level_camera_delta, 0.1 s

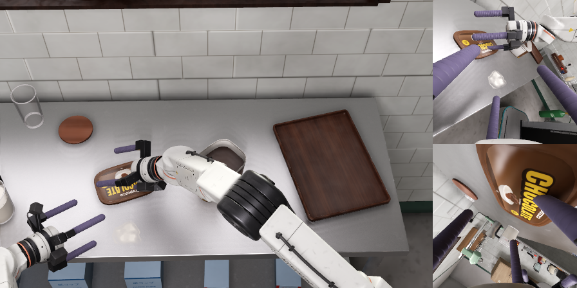R -259 1417 859, -75 61 26, 57 79 -20, 115. L -304 1346 677, 69 34 64, 60 -77 -22, 116. Camera 1463, 1 83 56, 100 -1 0

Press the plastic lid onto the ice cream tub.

R503506465500482498501 L500500501
